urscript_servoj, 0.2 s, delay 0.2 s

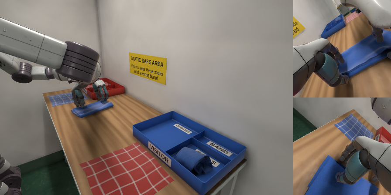R joints 72 23 -97 96 80 -51 -31, 503 124 42, 3 -13 -99, -19 97 -13, 42, tips 21 27 153, 30 89 155, 6 89 155. L joints 36 32 -32 83 81 -70 -63, 660 151 43, 4 -17 -98, -19 97 -17, 43, tips 21 -26 154, 30 -90 154, 6 -90 155. Torso joints 570. Base. Camera 282 -935 477, 55 75 -36, 81 -59 1
servoj([1.2585, 0.3992, -1.6906, 1.6776, 1.3986, -0.8849, -0.5344]) # right
rq_move(165) # right
set_thumb([0.021, 0.027, 0.153]) # right
set_index([0.030, 0.089, 0.155]) # right
set_middle([0.006, 0.089, 0.155]) # right
servoj([0.6233, 0.5595, -0.5566, 1.4430, 1.4224, -1.2141, -1.1001]) # left
rq_move(163) # left
set_thumb([0.021, -0.026, 0.154]) # left
set_index([0.030, -0.090, 0.154]) # left
set_middle([0.006, -0.090, 0.155]) # left
set_torso([0.570])
set_base([0.000, 0.000, 0.0000])

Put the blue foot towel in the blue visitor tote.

servoj([1.2561, 0.3991, -1.6918, 1.6790, 1.3943, -0.8832, -0.5318]) # right
rq_move(163) # right
set_thumb([0.021, 0.026, 0.153]) # right
set_index([0.030, 0.090, 0.155]) # right
set_middle([0.006, 0.090, 0.155]) # right
rq_move(161) # left
set_thumb([0.021, -0.025, 0.153]) # left
set_index([0.030, -0.091, 0.154]) # left
set_middle([0.006, -0.090, 0.154]) # left
set_base([0.000, 0.000, -0.0001])
